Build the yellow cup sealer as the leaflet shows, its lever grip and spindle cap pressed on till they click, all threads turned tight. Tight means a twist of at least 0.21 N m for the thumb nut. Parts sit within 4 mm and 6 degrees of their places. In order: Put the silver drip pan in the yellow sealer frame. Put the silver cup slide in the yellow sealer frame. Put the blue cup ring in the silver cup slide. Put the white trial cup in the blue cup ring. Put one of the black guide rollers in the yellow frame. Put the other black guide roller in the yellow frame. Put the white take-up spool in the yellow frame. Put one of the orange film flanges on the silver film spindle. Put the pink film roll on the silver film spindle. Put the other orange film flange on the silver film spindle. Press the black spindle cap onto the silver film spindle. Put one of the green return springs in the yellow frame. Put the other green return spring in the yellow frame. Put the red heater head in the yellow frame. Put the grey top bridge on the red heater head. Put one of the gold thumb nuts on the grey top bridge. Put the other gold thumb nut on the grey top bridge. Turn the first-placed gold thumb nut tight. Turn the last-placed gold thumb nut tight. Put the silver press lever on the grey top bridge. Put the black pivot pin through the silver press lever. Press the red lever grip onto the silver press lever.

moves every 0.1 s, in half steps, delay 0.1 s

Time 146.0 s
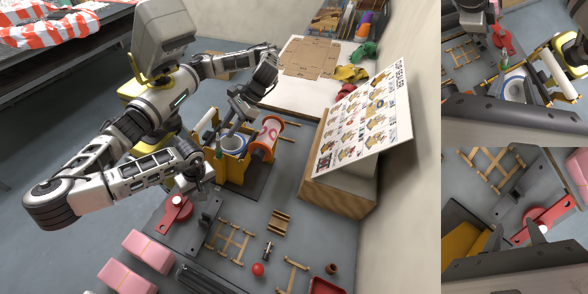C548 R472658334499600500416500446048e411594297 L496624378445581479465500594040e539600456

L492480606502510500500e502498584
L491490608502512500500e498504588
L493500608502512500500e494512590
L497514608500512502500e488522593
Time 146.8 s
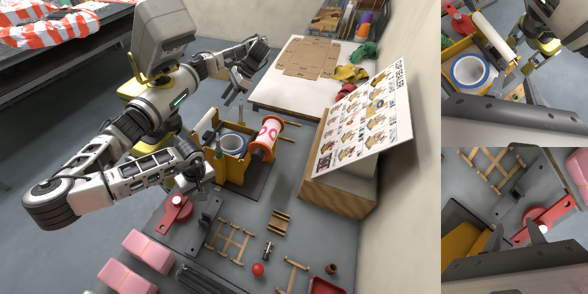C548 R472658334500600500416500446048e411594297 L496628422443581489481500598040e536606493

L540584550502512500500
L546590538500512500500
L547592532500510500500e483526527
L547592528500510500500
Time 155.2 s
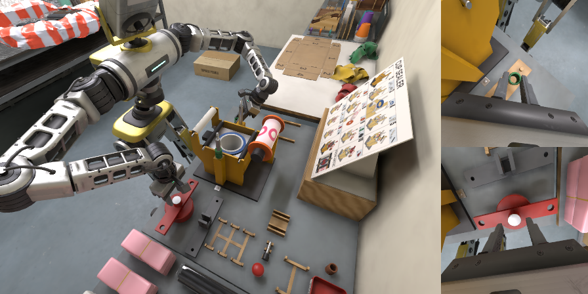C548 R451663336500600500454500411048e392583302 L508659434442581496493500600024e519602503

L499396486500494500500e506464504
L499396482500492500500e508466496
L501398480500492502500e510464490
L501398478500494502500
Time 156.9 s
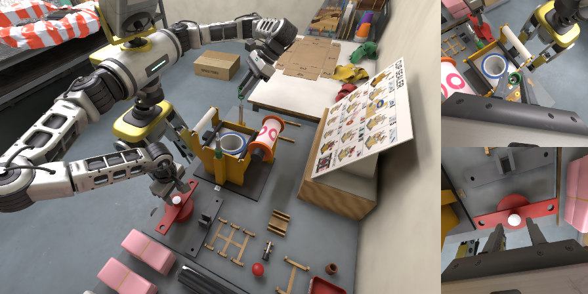C548 R451663336500600500454500411048e392583302 L510608408443581488478499598024e527582482

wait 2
L500510500498500500500
L500522500
L500530500
L500532500
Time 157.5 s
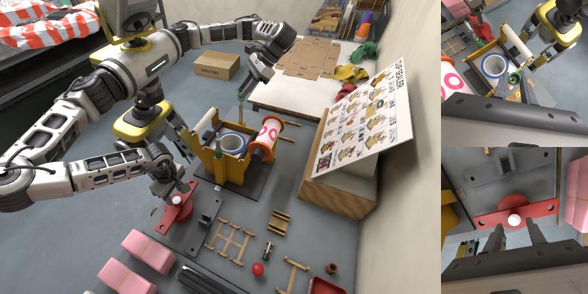C548 R451663336500600500454500411048e392583302 L510611408442581487478500598024e527584483

L500532500
L500530500
L500532500e500506504
L500540500
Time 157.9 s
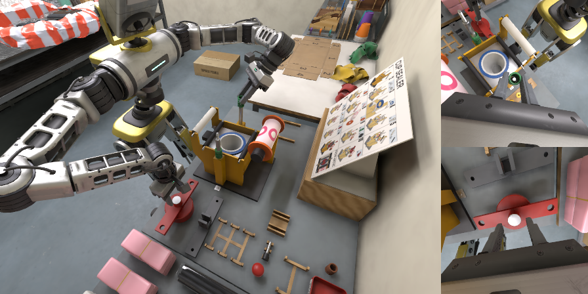C548 R451663336500600500454500411048e392584302 L510618408442581487478500598024e526587484

L500558500
L500574500
L500574500
L500560500
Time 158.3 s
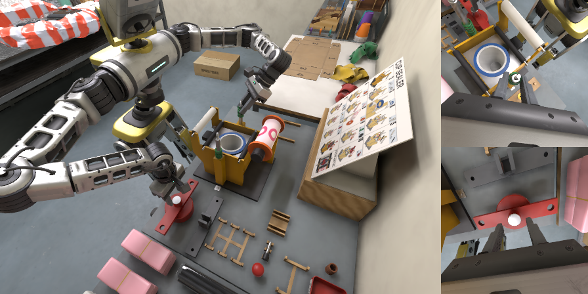C548 R451663336500600500454500411048e392584302 L510632408442581487478500598024e526593485

L500544500
L500530500
L500516500
hold
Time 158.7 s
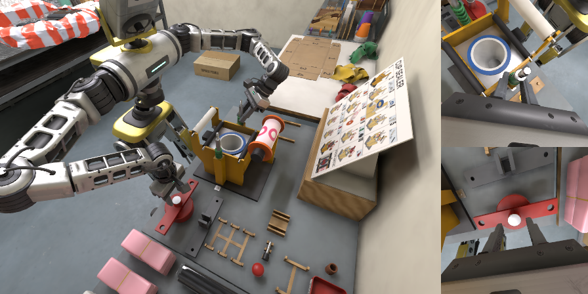C548 R451663336500600500454500411048e392584302 L510639408442581487478500598024e526596485

L500504500
hold
L500504500500500500516
hold
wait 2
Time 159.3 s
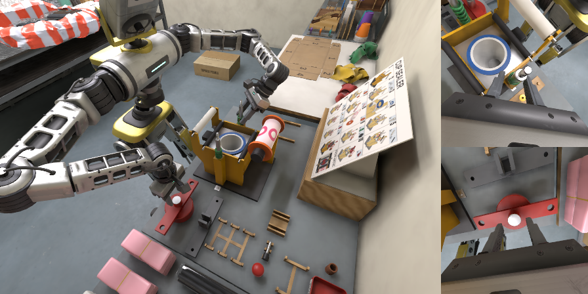C548 R451663336500600500454500411048e392584302 L510639408442581487478500598040e526597485

R500502500 L502496500
R500516500 L514482503e502484498
R500530500 L526466505500500498500
R500536500 L528464507500500496500
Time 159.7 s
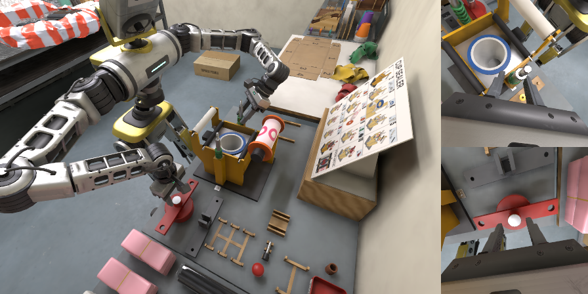C548 R451665336500600500454500411048e393584302 L512637408442581487478500598040e526594485

R500536500 L526476509500502492500
R500530500 L535498517499508482500
R498522500e504514502 L543522528499512474500
R500512502e498512500 L550548542501514466500
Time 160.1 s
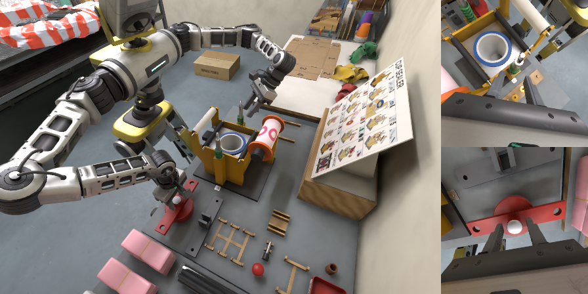C548 R451672336500600500454500411048e396587301 L519634411450586489482503598040e526592487

R500504500 L552568554502516460500
L547576560502520458500
R500500500 L537580563502520460500
L529580565504518462500e482506555
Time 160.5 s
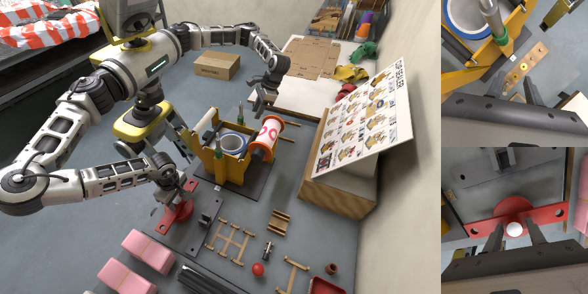C548 R451673336500600500454500411048e395588301 L529648422475597494496505600040e523594497

L523576563505516466504
L518562551505512474500
R500500500500498500460 L514550537503508482500
R500500500500498500460 L509528522502504490500
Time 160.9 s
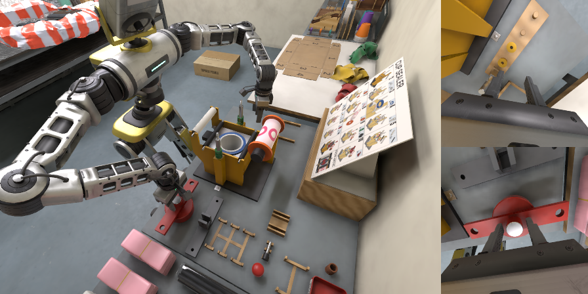C548 R451673337500600500455500411045e395588301 L533663435497600499507501600044e520596505

R500500500500500500469
hold
hold
hold
R502474502
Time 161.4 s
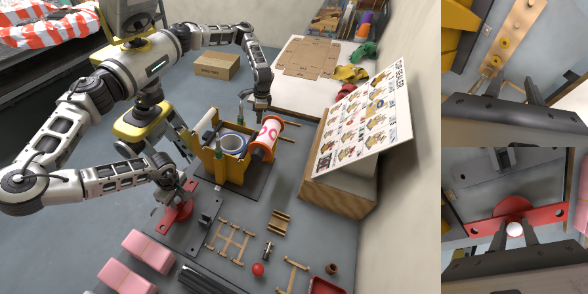C548 R451673336500600500455500411031e395588301 L534665436500600500508500600044e519596506

R504446502
R514416507
R521396515
R525388521
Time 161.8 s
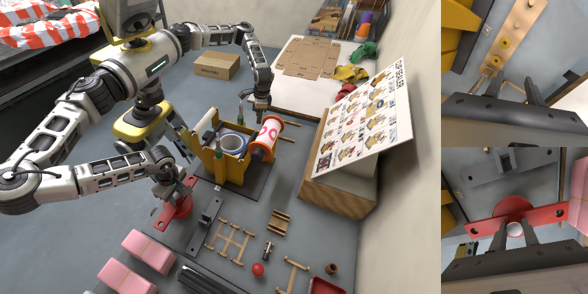C548 R452661338499600500455500411031e394584302 L534665436500600500508500600044e519596506

R527390525e526462501
R527394527e530454501
R529396527e534454503
R529398531e540454506
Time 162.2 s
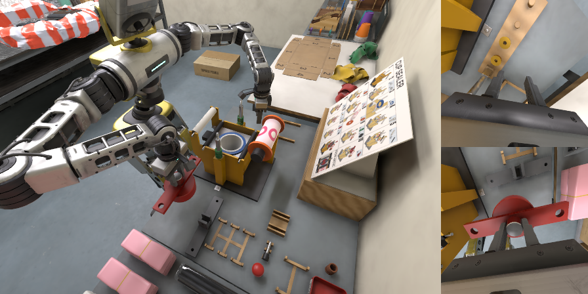C548 R457638343499600500455500411031e400575302 L534665436500600500508500600044e519596506

R529398533e544450510
R532400537e547446514
R534402541e551444518
R536406547e555444524
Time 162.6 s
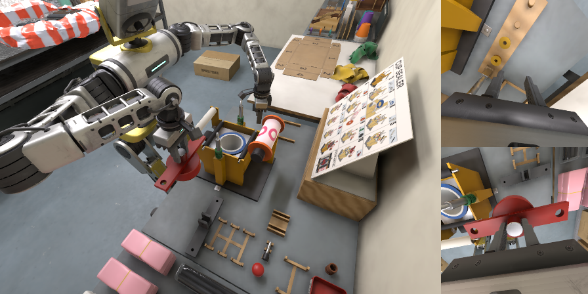C548 R464617350499600500455500411031e410564305 L534665436500600500508500600044e519596506

R538410550e557444530
R542418556e562444537
R551428562500502498500e568446545
R557448568e574454551
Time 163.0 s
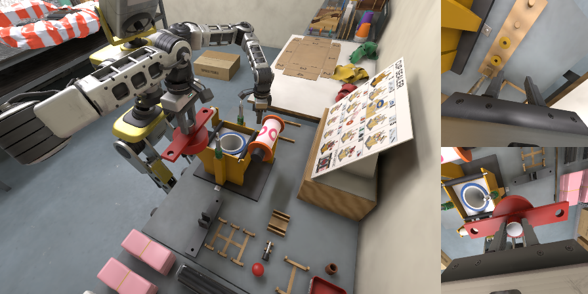C548 R472600362499600500455500411031e424553313 L534665436500600500508500600044e519596506

R563468571e576466555
R569494571e580480557
R573516567e581492559
R573538559e574506553
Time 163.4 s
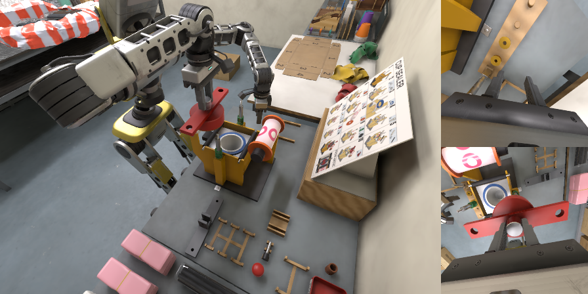C548 R486596377500600500454500411031e441548325 L534665436500600500508500600044e519596506

R568550549e566516547
R551552534e549520534
R533546519e533520521
R514526505e514512507
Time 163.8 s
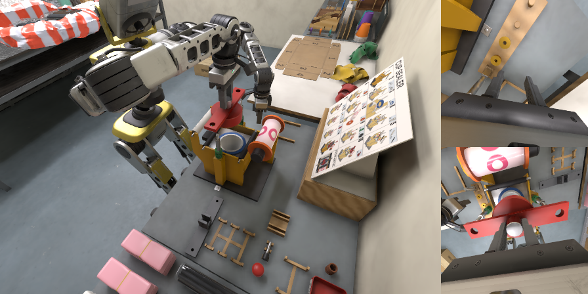C548 R499606386500600500454500411031e452552332 L534665436500600500508500600044e519596506

hold
hold
R498496500
hold
hold
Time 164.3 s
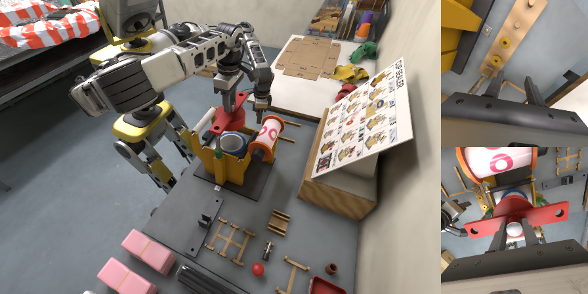C548 R500609387500600500454500411031e452552332 L534665436500600500508500600044e519596506

hold
R500504500
R500516500
R500526500
R498530500
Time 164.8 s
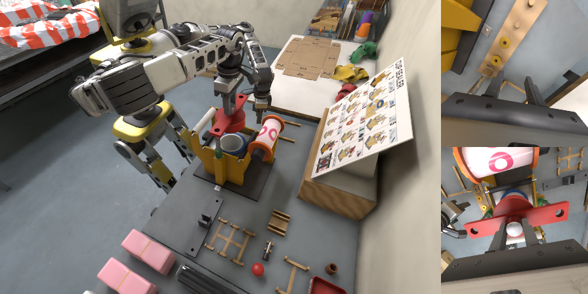C548 R500613387500600500454500411031e453554332 L534665436500600500508500600044e519596506

R498524500
R498518500500500502500
R500514500
R500512500
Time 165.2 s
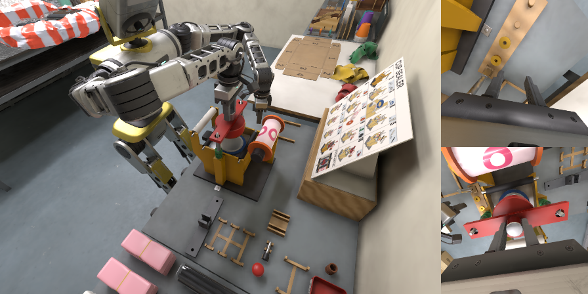C548 R500618387500600500454500411031e454557331 L534665436500600500508500600044e519596506

R500506500
hold
hold
hold
R498512500
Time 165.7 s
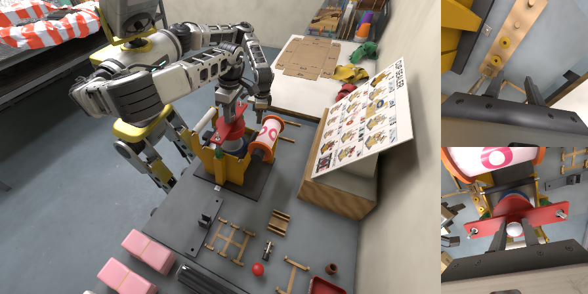C548 R500620387499600500454500411031e455558332 L534665436500600500508500600044e519596506

R498528502
R498536500e506512500
R500532500e504508500
R500524500
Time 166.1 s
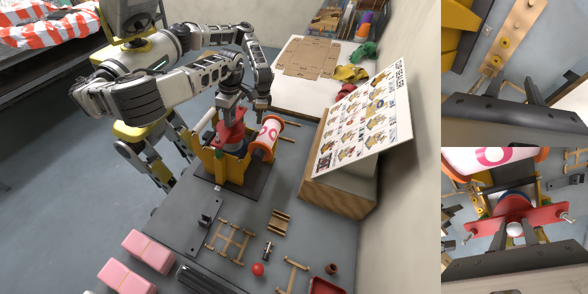C548 R500627387499600500454500411031e456560331 L534665436500600500508500600044e519596506

R500518500
hold
hold
R498502502500500500519
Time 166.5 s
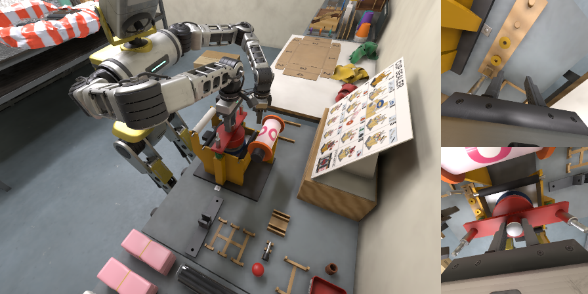C548 R500630387500600500454500411031e456562331 L534665436500600500508500600044e519596506

hold
hold
hold
R500498498 L500502498
R500476498 L497510486
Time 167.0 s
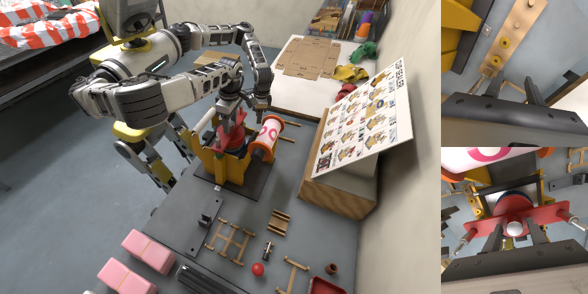C548 R500631387500600500454500411050e456562331 L534665436500600500508500600044e519596506

R502454498 L497522472
R502452492 L494534456
R503464480 L492540446
R506480452 L492536450
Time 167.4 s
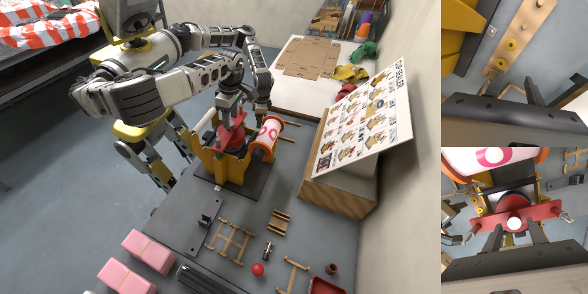C548 R500622386500600500454500411050e454558330 L533671429500600500508500600044e522600497

R507494422500498500500 L494528462
R502510402e456512452 L497516480
R496524396e450514450 L498504492
R486538401
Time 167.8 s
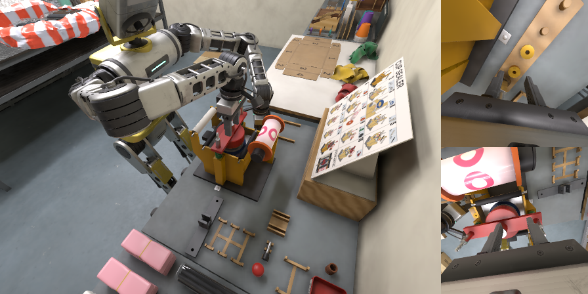C548 R501622369500600500455500411050e445561321 L532676423500600500508500600044e523603492

R476552407500498500500
R467566417
R459572426498498500500
R453576434
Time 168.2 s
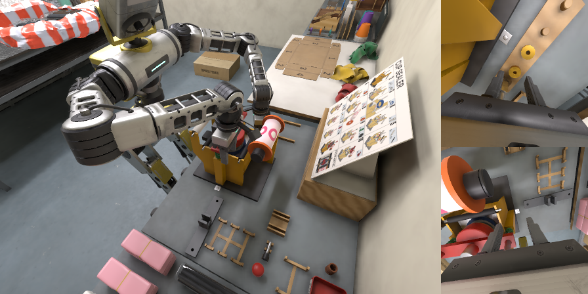C548 R495634349500600500456500410050e434569311 L532676423500600500508500600044e523602492

R451578438e443532468
R451580440500498500500e447534474
R451578440e447532478
R451578438
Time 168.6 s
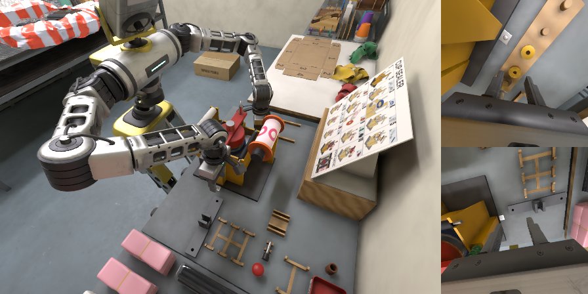C548 R485651336500600500457500410050e422576305 L532676423500600500508500600044e523602492

R453574438
R462562446
R472546457
R485526477
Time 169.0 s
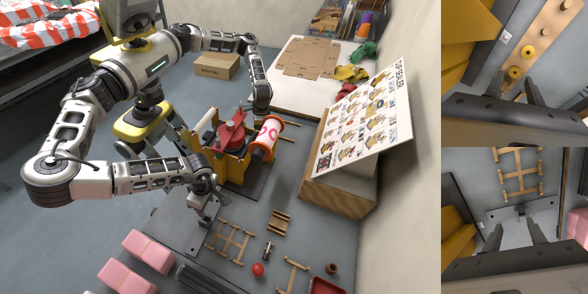C548 R476666324500600500457500410050e413582302 L532676423500600500508500600044e523603492

R494508492
hold
R500498500
R502500500500498500500
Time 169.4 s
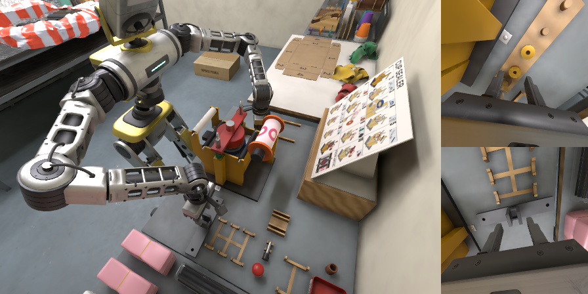C548 R475668322500600500457500410050e412583302 L532676423500600500508500600044e523603492

hold
R500500500500500500500
hold
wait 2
R500516500
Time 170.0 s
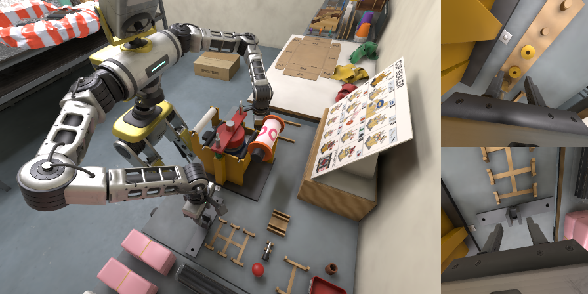C548 R475668322500600500457500410050e412583302 L532676423500600500508500600044e523603492

R502532500
R502540500
R500536498500502500500
R498532498
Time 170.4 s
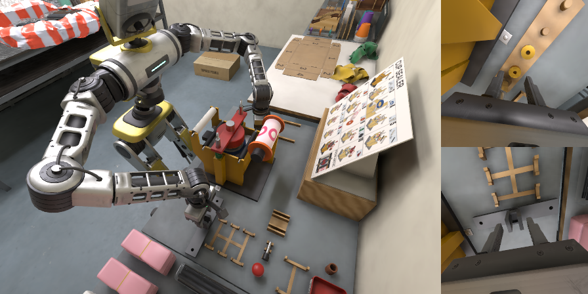C548 R475675322499600500457500410050e415586302 L532676423500600500508500600044e523603492

R500524500e510504502
R500514500
hold
R500500500
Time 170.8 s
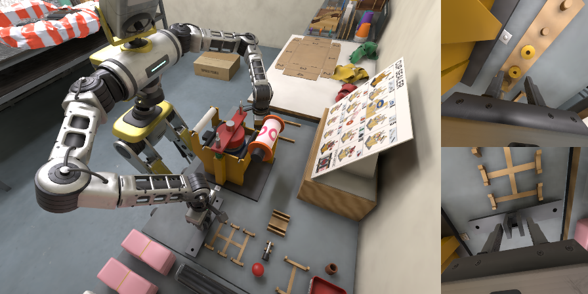C548 R475678321500600500457500410050e416587303 L532676423500600500508500600044e523603492

R500500500500500500460
R500500500500500500460
R500500500500500500467
hold
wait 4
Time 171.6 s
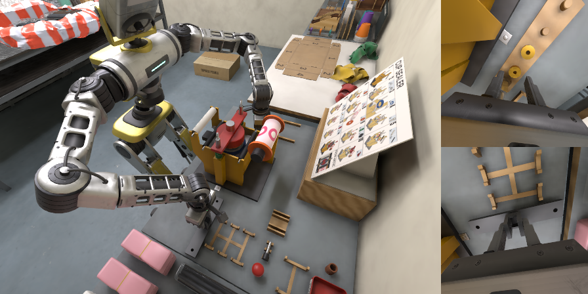C548 R475678321500600500457500410034e416587303 L532676423500600500508500600044e523603492

R500472502
R498444506
R491416516 L500500500
R481402529
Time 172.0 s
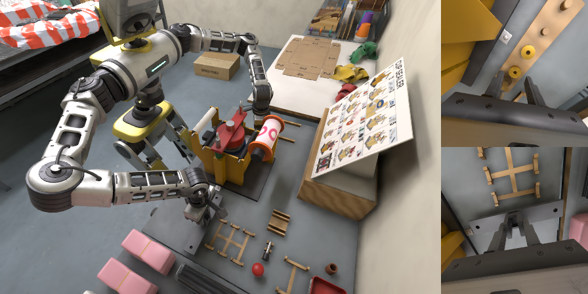C548 R474668323500600500457500410034e412583302 L532676423500600500508500600044e523603492

R474398537e460462498
R468400541500502500500e466464501
R464404544e464468502
R464404546
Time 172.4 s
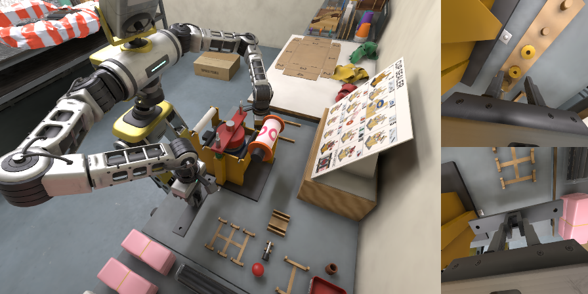C548 R467647332500600499456499410034e404576302 L532676423500600500508500600044e523602492

R468404547
R474404549
R482404553
R494406556500502500500e520450511
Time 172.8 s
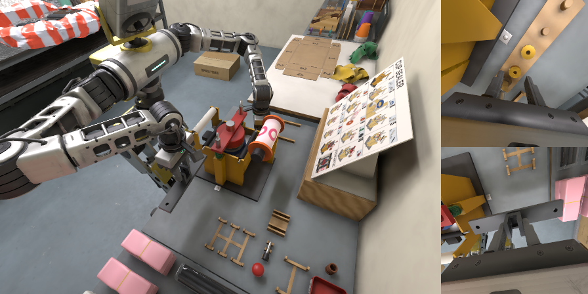C548 R462627342500600500456500410034e401570303 L532676423500600500508500600044e523602492

R515412561
R531418567
R549430572
R561442574
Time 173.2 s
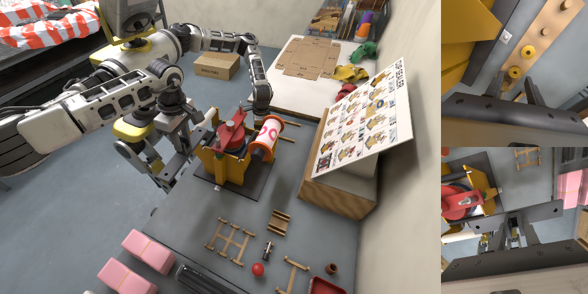C548 R467610356500600499455499411034e414557308 L532676423500600500508500600044e523602492

R569456575500502500500e590448550
R575466575e588454556
R579476573e589468560
R581482571e585480563
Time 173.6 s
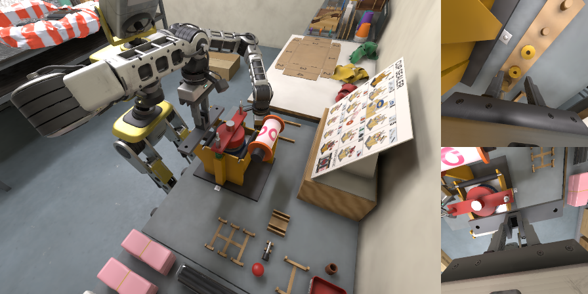C548 R483603372499600499454499411034e434548320 L532676423500600500508500600044e523602492

R579492567e579488563
R573500563e571496561
R556510548e552502548
R539516530e533506531
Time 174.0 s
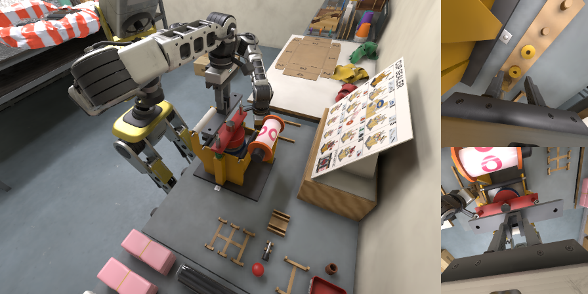C548 R497603385499600499454499411034e448547333 L532676423500600500508500600044e523603492

R519512513502502498500
hold
R500498498500500500500
hold
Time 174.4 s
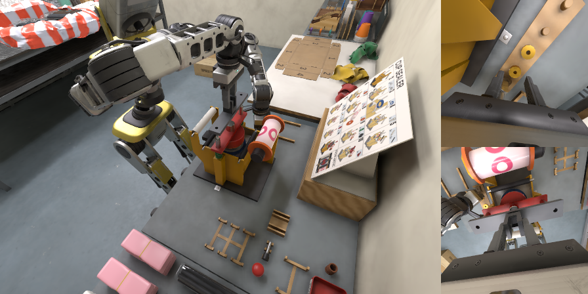C548 R500604387500600500453500411034e451548334 L532676423500600500508500600044e523602492

hold
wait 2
R500504500
R500510500
R500514500
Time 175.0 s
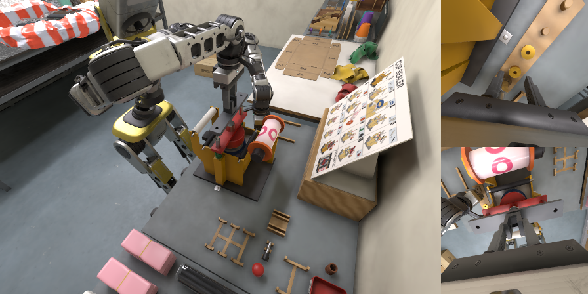C548 R500605387500600500454500411034e451548334 L532676423500600500508500600044e523602492

R500514500
R498518500
R498522500
R500524500
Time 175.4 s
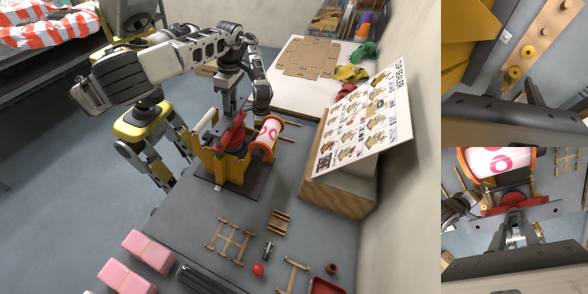C548 R500609387500600500454499411034e452550333 L532676423500600500508500600044e523602492

R500524500
R500516500
hold
hold
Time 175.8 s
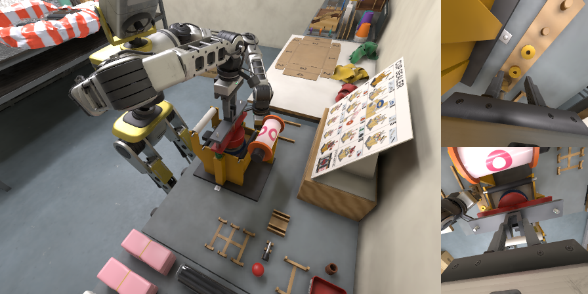C548 R500613387500600500454500411034e452552333 L532676423500600500508500600044e523602492

R500502500500500500516
hold
hold
hold
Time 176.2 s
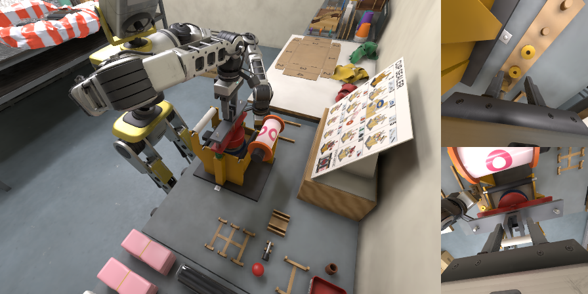C548 R500614387500600500454500411050e452552333 L532676423500600500508500600044e523602492

R500486500 L500510500
R500462500 L500530502
R500450500 L500542502
R500458500500496502500e492480508 L500538500
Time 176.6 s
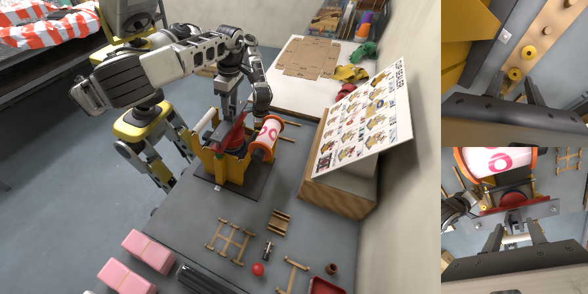C548 R500607387500600500454500411050e451550334 L532681423500600500508500600044e522605491

R498474500500486502500 L500526500
R498486502500474500500
R494494502500460500500 L500502500
R492496500500446500500
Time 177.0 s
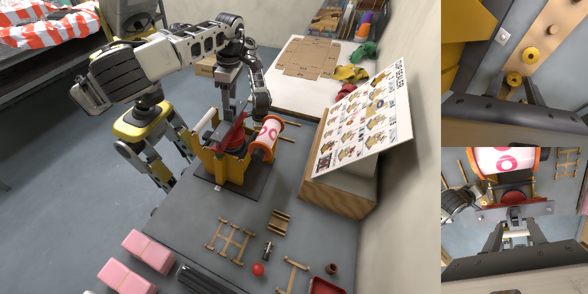C548 R499603387499600500471500404050e451549334 L532684423500600500508500600044e522606491

R488496501500432500500
R484496503502420500500e499514488
R480496503502410500500e497512488
R478496503500404500500e499516488
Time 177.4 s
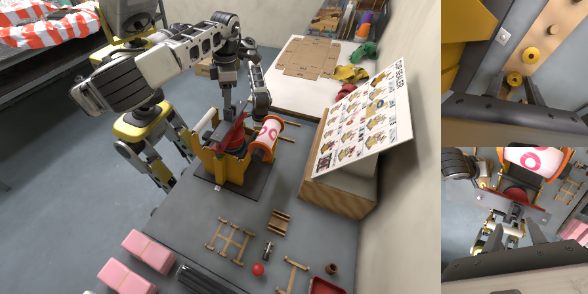C548 R496603387499600500527500404050e451552331 L532684423500600500508500600044e522606491

R478498503500404500500e501518488
R480498503500404500500e504520490
R482498501500404500500e504520490
R482500503500402500500e504520492
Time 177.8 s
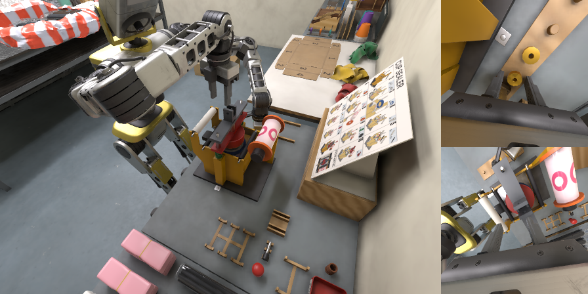C548 R492602388500600500583500445050e451556329 L532684423500600500508500600044e522606491

R484500503500402500500e504520492
R484500501500404500500e504520494
R484502501500404500494e504520494
R484506503500404500500
